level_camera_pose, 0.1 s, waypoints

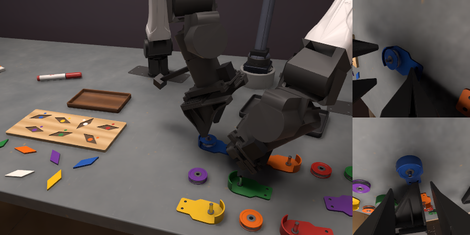R 58 349 526, 38 90 -21, 50 -1 86, 56. L 103 384 504, -60 72 34, 63 69 -36, 0. Camera 400, -1 53 85, 100 3 0
R515587381538590479550499586056 L526596376440572534563569464000

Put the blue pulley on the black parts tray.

R515589381 L526597376440572534563569464000
